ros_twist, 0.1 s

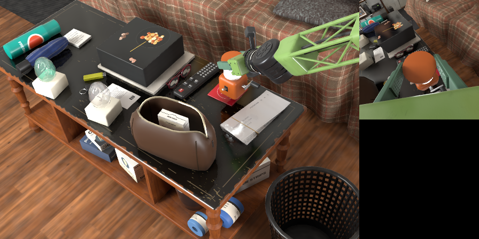R 1261 -230 165, 75 -37 -55, -44 -90 0, 69. Camera 717 704 1074, 44 -53 -73, -83 -56 -9

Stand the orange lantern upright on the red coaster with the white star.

twist: {linear: {x: 0.096, y: -0.069, z: -0.046}, angular: {x: -0.03, y: -0.01, z: -0.04}}
gripper: {position: 0.060}
